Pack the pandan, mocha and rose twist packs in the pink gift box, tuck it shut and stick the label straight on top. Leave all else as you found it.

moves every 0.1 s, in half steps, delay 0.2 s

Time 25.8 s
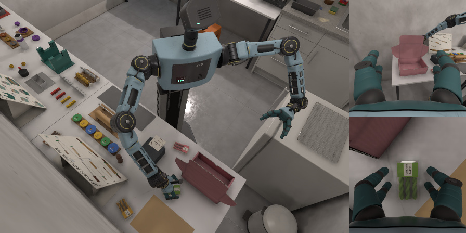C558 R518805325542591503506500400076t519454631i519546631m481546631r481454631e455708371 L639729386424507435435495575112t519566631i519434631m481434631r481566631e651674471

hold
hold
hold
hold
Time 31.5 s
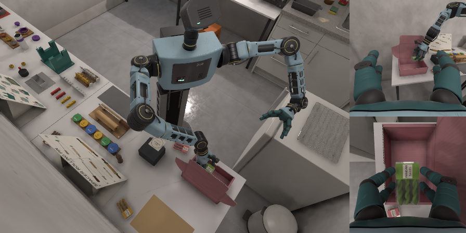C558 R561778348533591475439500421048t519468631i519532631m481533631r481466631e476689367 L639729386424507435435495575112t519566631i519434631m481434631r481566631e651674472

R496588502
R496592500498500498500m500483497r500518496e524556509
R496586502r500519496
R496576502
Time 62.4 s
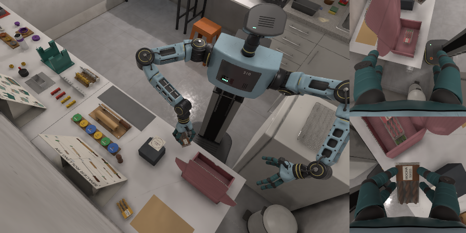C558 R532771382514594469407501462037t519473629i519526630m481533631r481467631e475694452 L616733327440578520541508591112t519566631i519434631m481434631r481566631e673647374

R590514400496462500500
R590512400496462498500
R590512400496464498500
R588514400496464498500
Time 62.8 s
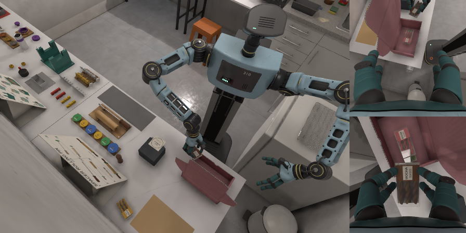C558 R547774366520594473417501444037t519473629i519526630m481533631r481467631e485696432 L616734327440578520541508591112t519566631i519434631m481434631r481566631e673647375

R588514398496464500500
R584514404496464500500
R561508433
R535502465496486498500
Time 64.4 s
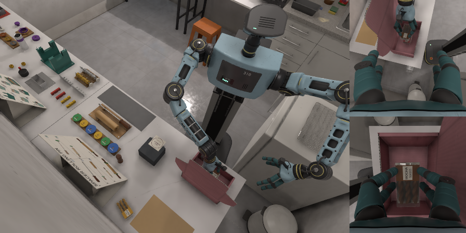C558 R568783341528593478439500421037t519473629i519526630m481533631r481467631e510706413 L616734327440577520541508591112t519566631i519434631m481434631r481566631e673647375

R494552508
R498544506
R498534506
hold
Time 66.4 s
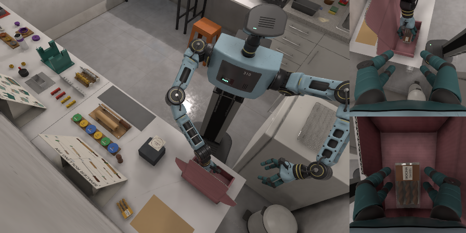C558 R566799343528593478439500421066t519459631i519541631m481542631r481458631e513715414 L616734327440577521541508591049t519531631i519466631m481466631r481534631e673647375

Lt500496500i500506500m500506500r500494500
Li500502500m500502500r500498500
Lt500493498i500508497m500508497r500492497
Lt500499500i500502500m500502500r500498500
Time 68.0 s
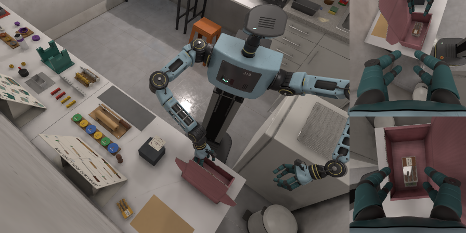C558 R557772354535587467431500427066t519459631i519541631m481542631r481458631e492701425 L631734321433574504530522593025t519521631i519479631m481479631r481521631e687651381

R412420582483526464500
R410420578485526462500
R412416576489526462500
R416414578493526460500
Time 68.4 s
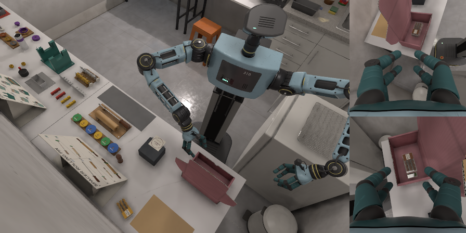C558 R546761366544577454423506437066t519459631i519541631m481542631r481458631e476697450 L631734322433574504530522593025t519521631i519479631m481479631r481521631e687651381

R433428567495522468500
R459454543496514478500
hold
hold
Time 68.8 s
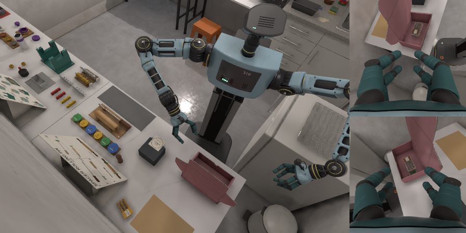C558 R532748377551564443417520448066t519459631i519541631m481542631r481458631e473694476 L631734322433574504530522593025t519521631i519479631m481479631r481521631e687651381

R498498502
hold
hold
hold
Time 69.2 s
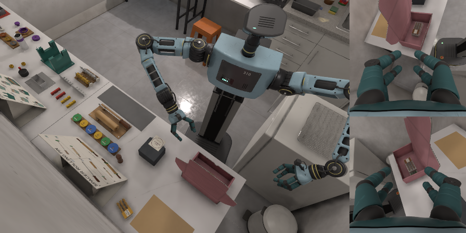C558 R530745379553561441417523450066t519459631i519541631m481542631r481458631e473694481 L631734322433574504530522593025t519521631i519479631m481479631r481521631e687651381

hold
hold
R500500504
hold
hold
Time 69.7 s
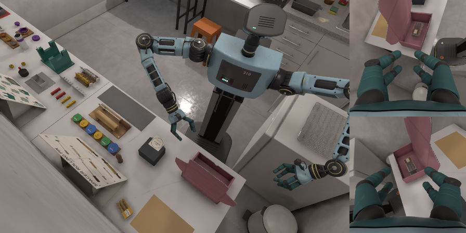C558 R530745380553561441417524450066t519459631i519541631m481542631r481458631e473694481 L631734322433574504530522593025t519521631i519479631m481479631r481521631e687651381

hold
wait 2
R502498500502500498500
R506492498504506490500
R510482494509516474500
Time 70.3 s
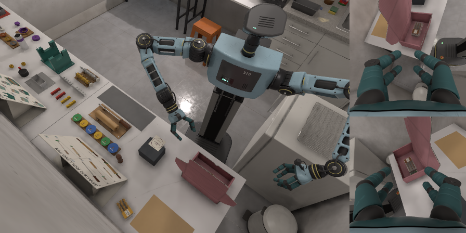C558 R530745380553561441417524450066t519459631i519541631m481542631r481458631e473694482 L631734322433574504530522593025t519521631i519479631m481479631r481521631e687651381

R516468488513530452500
R516452480522546426500
R513436472530560403500
R499426462541572381500e504516510
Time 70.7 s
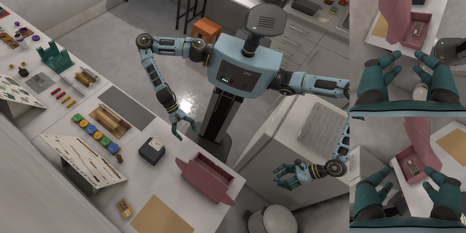C558 R531743379555559440417532455066t519459631i519541631m481542631r481458631e473694482 L631734322433574504530522593025t519521631i519479631m481479631r481521631e687651381

R479420454549582359500e504518510
R453424449557590341500e504518516
R423434448564598327500e506516516
R395458452570602315500
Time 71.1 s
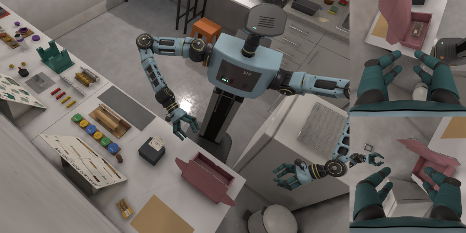C558 R532731373559536428447585498066t519459631i519541631m481542631r481458631e473695483 L631734322433574504530522593025t519521631i519479631m481479631r481521631e687651381

R377486463572606307500
R368520479572608303500e506514520
R370552499572610305500e506512520
R384580522572608311500e506508518
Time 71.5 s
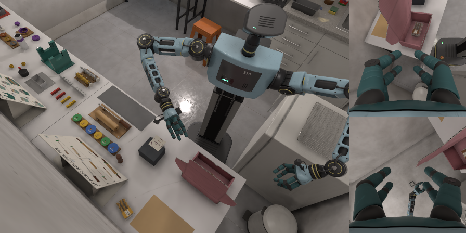C558 R517722364537518409550579536066t519459631i519541631m481542631r481458631e474697486 L631734322433574504530522593025t519521631i519479631m481479631r481521631e687651381

R405596542570606323500e506506518
R433604559565602337500e506506516
R461602569563594355500e504502514
R484592572559584375500e504504512
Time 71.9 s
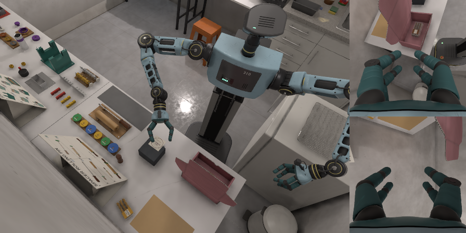C558 R496733365506535407598479498066t519459631i519541631m481542631r481458631e475698489 L631734322433574504530522593025t519521631i519479631m481479631r481521631e687651381

R501574568552572397500e502500510
R509558560544558419500e502500508
R513540548533544441500e502502504
R509524532523528462500
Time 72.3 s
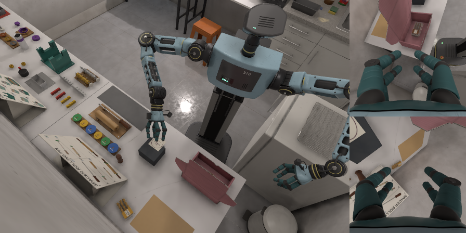C558 R491747374500561420553432448066t519459631i519541631m481542631r481458631e476698491 L631734322433574504530522593025t519521631i519479631m481479631r481521631e687651381

R508512518512514480500
hold
hold
hold
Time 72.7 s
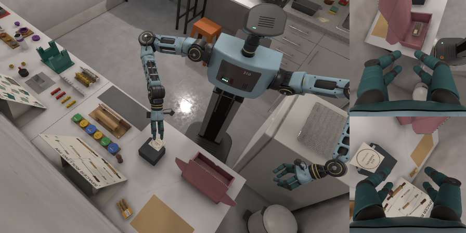C558 R493754381504574433514433427066t519459631i519541631m481542631r481458631e476698492 L631734322433574504530522593025t519521631i519479631m481479631r481521631e687651381

hold
L500498500498500500500
L496492490488500504500
L493484470472498509500e516506508
L487470448450494515500e528510517
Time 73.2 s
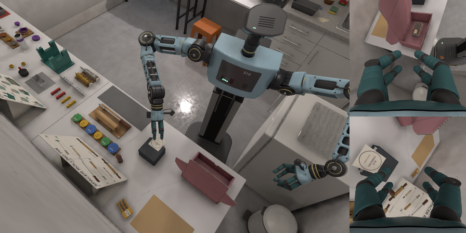C558 R493754382505574433513433427066t519459631i519541631m481542631r481458631e476698492 L631734322433574504530523593025t519521631i519479631m481479631r481521631e687651381

L488454424430488519500e537516525
L494438406412482516500e549524533
L508426394400474508500e557536537
L526418393396464496500e561548537
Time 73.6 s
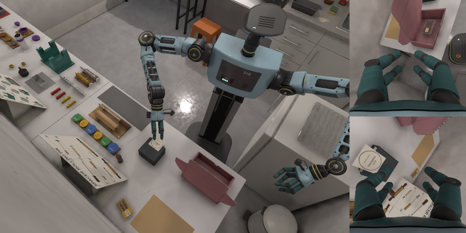C558 R493754382505574433513433427066t519459631i519541631m481542631r481458631e476698492 L629730314428568486526545586025t519521631i519479631m481479631r481521631e691652383

L542420403400456480500e561558537
L558434423413450462500e559568533
L563452451433450447500e551576525
L560476481455454435500e544582517
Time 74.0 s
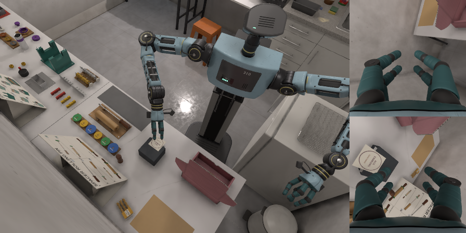C558 R493754382505574433513433427066t519459631i519541631m481542631r481458631e476698492 L631719297432550447515581557025t519521631i519479631m481479631r481521631e700658389

L550498511480462428500e534586507
L535516535498474426500e522578498
L521524552512486426500e514572492
L509526560519498432500e506562488
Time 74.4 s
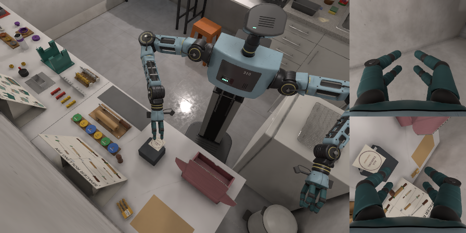C558 R493754382505574433513433427066t519459631i519541631m481542631r481458631e476698492 L642711288467540414533590529025t519521631i519479631m481479631r481521631e707670393

L501522560523506442500e502554486
L497518552521508456500
L497512536515506470500
R500500502 L498506522
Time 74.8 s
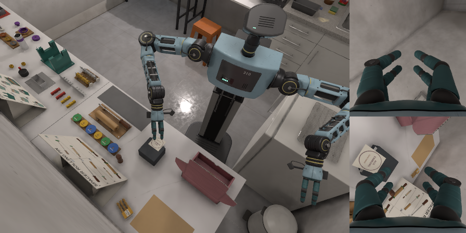C558 R493754382505574433513433427066t519459631i519541631m481542631r481458631e476698492 L645715296489555417562569537025t519521631i519479631m481479631r481521631e709679392

L500502510504502492500
hold
hold
hold
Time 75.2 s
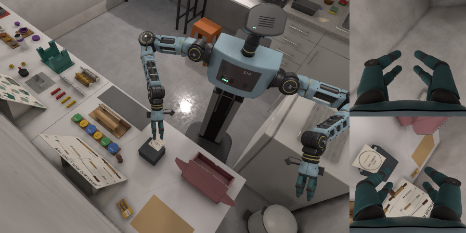C558 R493754382505574433513433427066t519459631i519541631m481542631r481458631e476698492 L645717301494561421571558539025t519521631i519479631m481479631r481521631e709683391

hold
R512498486508510494500t500512500i500488500m500489500r500512500 L474514501514498502500
R527496473518520486500m500488500 L446530501530496505500e449638429
R537494459524526481500t500512500i500488500m500488500r500512500 L424546498542496507500e418662410
R543494451526528479500t500512500i500488500m500488500r500512500 L412550498546498507500
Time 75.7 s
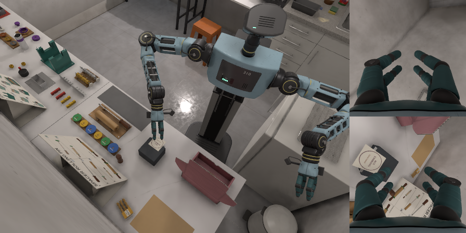C558 R493754382505575434513434426066t519459631i519541631m481542631r481458631e476700492 L645717301494562421572557539025t519521631i519479631m481479631r481521631e708685390

R543492451528530481500t500505500i500495500m500489500r500510500 L406550500548498507500
R545492455528530481500t500505500i500494500m500494500r500505500 L406548504548498507500
R545490455528530481500i500497499m500498499r500502499 L408546506546498507500
R547492455528528481500t500507499i500490498m500493498r500508498 L408548506546498507500
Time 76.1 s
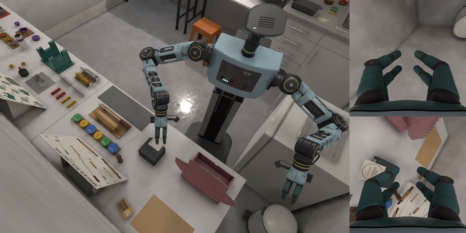C558 R499754374504583445493445417033t519476631i519525631m481525631r481475631e478716478 L631726300492579440568548555025t519521631i519479631m481479631r481521631e694708375

R545492453528528481500t500503499i500496499m500495499r500504499 L410548502546498507500
R545492453526528481500t500506498i500490497m500488497r500511497 L410550500546496509500
R543494453526530479500t500498501i500502501m500502501r500498501 L410550500546496509500
R545494455526530479500t500497501 L412550502546496509500
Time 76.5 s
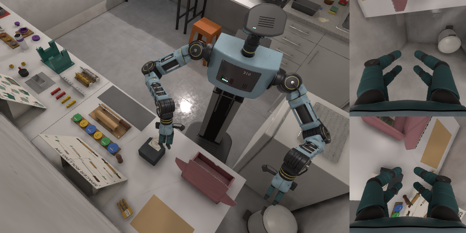C558 R506753367506591459473462412021t519481631i519519630m481519630r481481630e483724460 L616734301490592463565535567025t519521631i519479631m481479631r481521631e676715365

R543492455528530481500 L412548502546498507500
R543492455528530481500 L412550502546498507500
R543492455528530481500 L412550500546496509500
R541494457524528481500i500501500 L418548502542496509500
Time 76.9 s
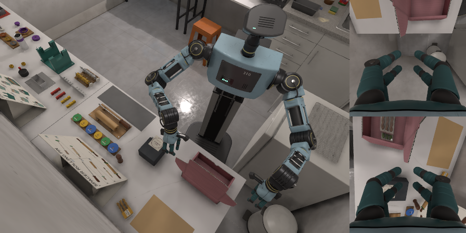C558 R514753359511595472455480413024t519480631i519520631m481520631r481480631e489725445 L602743301486598489562518576025t519521631i519479631m481479631r481521631e659715360

R531494471518520486500 L442534505530498505500
L468518505
hold
R504498502
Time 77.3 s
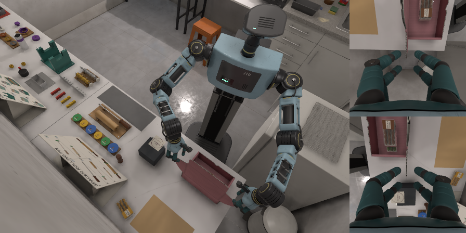C558 R520752352518597485440499420026t519479631i519521631m481521631r481479631e496723432 L588751301481597513561501579025t519521631i519479631m481479631r481521631e640709358

hold
hold
hold
hold
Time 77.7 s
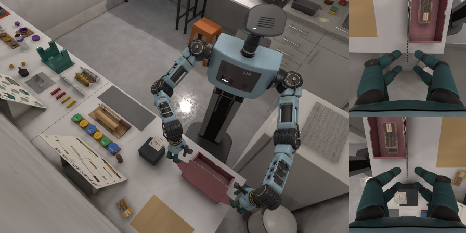C558 R521751351519597486439500421026t519479631i519521631m481521631r481479631e497723431 L587751301481597515561499579025t519521631i519479631m481479631r481521631e637708358

R504514502t500504500i500496500m500496500r500504500 L500514508t500496500i500504500m500504500r500496500
R508530502498500500500t500504499i500495499m500494499r500505499 L498530512t500493498i500510497m500510497r500490497
R512542500t500503500i500497500m500497500r500503500 L496542514500500502500t500497500i500503500m500503500r500497500
R514546498t500504499i500494498m500494498r500506498 L494544512t500492497i500512496m500512496r500488496
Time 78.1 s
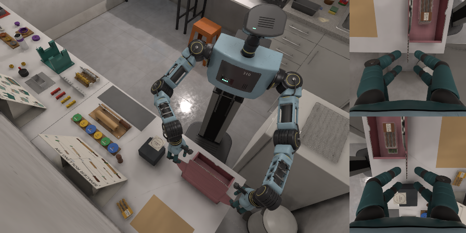C558 R521752351519597486439500421024t519480631i519520631m481520631r481480631e497723431 L586752301481597515561500579024t519520631i519480631m481480631r481520631e637708358

R514546498t500499500i500501500m500500501r500499500 L494546514t500501501i500498502m500498502r500502502
R512544500t500499501i500500501r500499501 L494544514
R508532500t500499501m500502501r500498501 L496532512i500494502m500494502r500506502
L498516508
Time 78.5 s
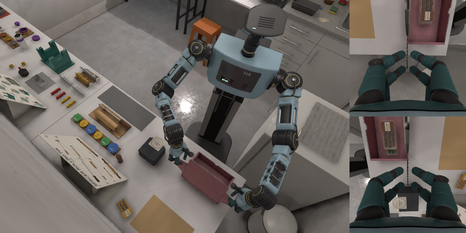C558 R523758351519597485439500421015t519484631i519516630m481515630r481485630e499726432 L586758302481597515561500579009t519513630i519488629m481488629r481512629e638712359

Lt500501500
hold
hold
hold
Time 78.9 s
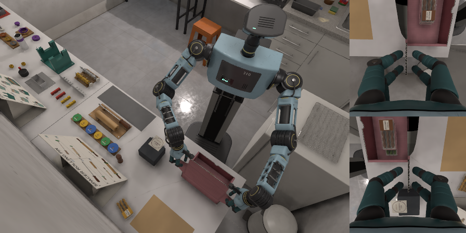C558 R524764350519597485439500421018t519483631i519517631m481517631r481483631e500727432 L585763303480597515561500579017t519517631i519483631m481483631r481517631e638714360

Rt500506500i500494500m500494500r500505500 Lt500495500i500505500m500505500r500495500
hold
Rt500506500i500494500m500494500 Lt500495500i500505500m500505500r500495500
Rt500506500i500494500m500494500r500505500 Lt500495500i500505500m500505500r500495500
Rt500506500i500494500m500494500r500505500 Lt500495500i500505500m500505500r500495500
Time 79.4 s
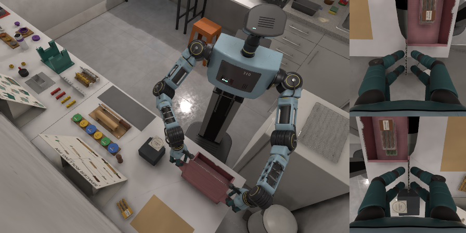C558 R524764350519597485439500421008t519488631i519512631m481512631r481487631e500727432 L585763303480597515561500579010t519513631i519487631m481487631r481513631e638714360

Rt500506499i500494499m500494499r500505500 Lt500495500i500505500m500505500r500495500
Rt500501499i500499499m500499499r500505500 Lt500495500i500505500m500505500r500495500
Rt500503499i500497499m500498499r500501500 Lt500499499i500502499m500502499r500499499
Rt500508497i500489496m500490496r500507497 Lt500495497i500509496m500509496r500492496
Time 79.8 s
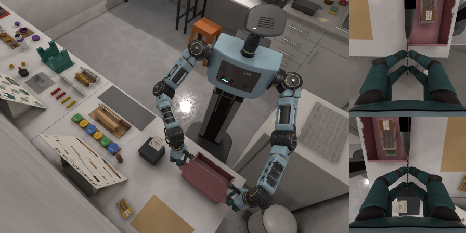C558 R524764350519597485439500421000t519492632i519508632m481508632r481491631e500727432 L585763303480597515561500579000t519507632i519491632m481491632r481508631e638714360

Rt500512495i500482492m500483492r500514493 Lt500490494i500516491m500516491r500485492
Rt500515493i500478489m500479489r500518490 Lt500487494i500519490m500519490r500482490
R502498504 Lt500488494
R504498506500510500500t500514493 L504498506498492500500m500517491
R508498510500524500500 L506498510498478500500r500483491
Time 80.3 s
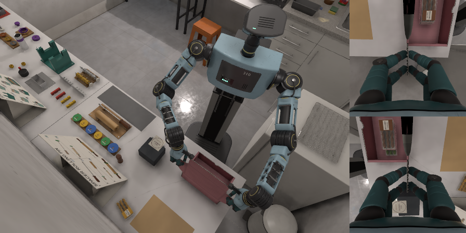C558 R524764350519597485439500421000t519494632i519507632m481506631r481493631e500727432 L585764303480597515561500579000t519506630i519493631m481493630r481507630e638714360

R512498512500538500500 L510498516500464500500
R514498514500544500500 L510498518500456500500
R516498514500548500500 L510498520500452500500
R516498514500550500500 L508498520500450500500
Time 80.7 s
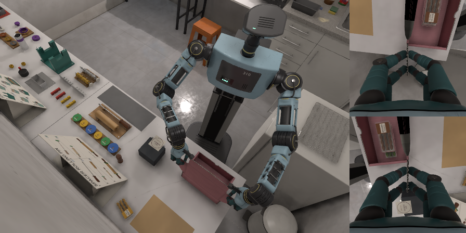C558 R525764351517597483429500430000t519494631i519507632m481506631r481493631e500728434 L585764304479597512550500586000t519506630i519493631m481493631r481507630e641717360

R516500512500550500500 L508498522500450500500
R516498510498550500500 L506498522500450500500
R518500510500550500500e510510502 L504498522500450502500e526522513
R518498508500550500500 L504498522500450502500
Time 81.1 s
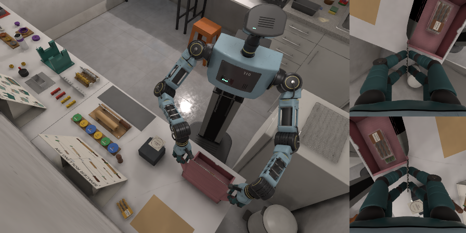C558 R527764353511597478412500452000t519493632i519507632m481506631r481493630e501731436 L586764307477597505525501597000t519506630i519493631m481492631r481506630e647723363

R520498506500550500500 L502498522502450500500
R520498506500550500500 L500498520502450500500
R520500506498550500500 L500500522500452502500
R520500506498550500500 L500500522498452502500
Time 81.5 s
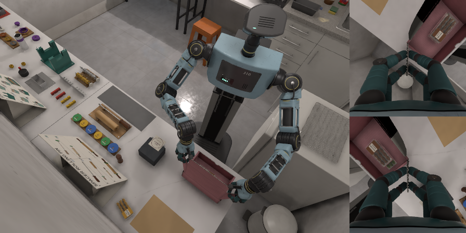C558 R530763354505597476402499478000t519493632i519507632m481506631r481493630e503733436 L587763310476597499497501600000t519506630i519493631m481492631r481506630e651727365

R522500504496548502500 L499500524498450504500
R522500504496548502500 L497500524498450504500
R524500505494550504500 L497500526496450506500m500518490r500485492
R524502507492550504500 L497502526496452506500
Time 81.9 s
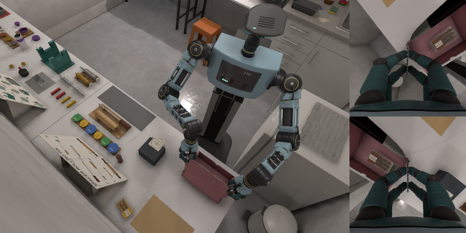C558 R533764355498597475400499505000t519493632i519507632m481506631r481493630e506736435 L587764313476597491470502595000t519506630i519493631m481492631r481506630e654730368

R526502507490548504500 L497502528494452508500
R526504507488548506500 L497504528494452510500
R526506509486546506500e526514499 L499506530492454514500
R528508511482546508500 L501508530490454516500
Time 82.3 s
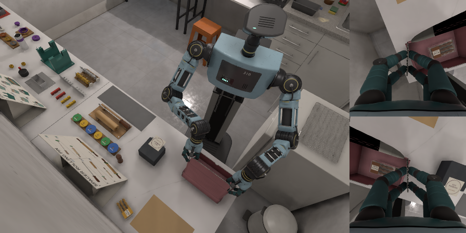C558 R537764355489596473405498532000t519493632i519507632m481506631r481493630e511738435 L586764317477596482445503583000t519506630i519493631m481492630r481506630e655735372

R530512515478542510500 L505512534486458520500
R532516517474538511500 L507516536482462524500e541534551
R532522521470532515500 L511522536477466526500
R531526525466528519500e529536537 L515526538475472529500
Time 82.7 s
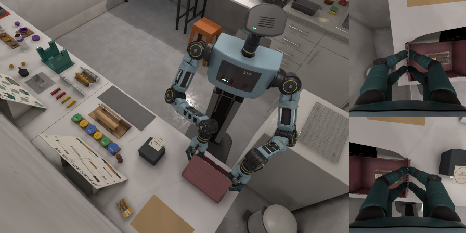C558 R541766356477592468417498555000t519493632i519507632m481506631r481493630e516741435 L586766321474592469426502567000t519507630i519493631m481492630r481506630e659740378

R531532529462520521500e535542551 L517532536471480531500
R529536529459514525500e535544561 L519536536467488533500
R525540531459508527500e531540567 L521540532465494533500
R523544530459502529500e529536569 L521544532463498531500
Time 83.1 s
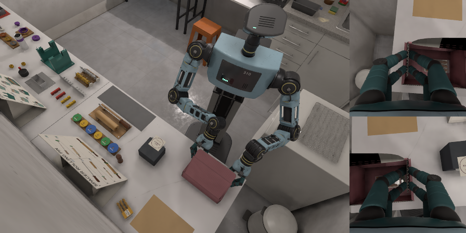C558 R546769360462581455426502567000t519493632i519507632m481506631r481493630e520747440 L589769327466581452416497555000t519507630i519493630m481492630r481506630e668746390

R521548530461498531500e527532571 L521546528461500529500
R517550528461496533500e540532579 L521548526459502529500
R515550526463496533500e570534599 L519550524457504527500
R516548522461494533500e625530631 L520552522455506525500
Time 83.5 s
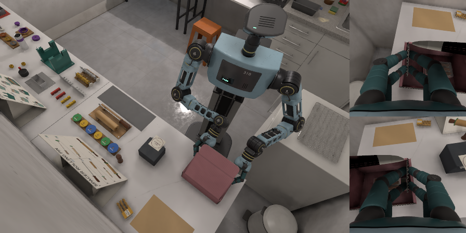C558 R549776364449562440427506568000t519493632i519506632m481506631r481493630e525753451 L592776331455562436416494554000t519507630i519493630m481492630r481506630e680748405

R512544522471494531500e641516629 L516546522464506519500
R508532522e606504592 L512532518
R504518516494496514500e557498547 L506518512488504506500
L502508506496502502500
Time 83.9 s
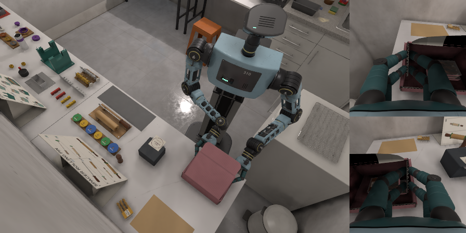C558 R551782366443542430425507565000t519493632i519507632m481506631r481493630e541758469 L594782333446542427418495557000t519507630i519493631m481493630r481506630e682749421

L498504502
R500502502
hold
Rt500511495i500484492m500486493r500512494 Lt500491496i500513493m500514493r500489495
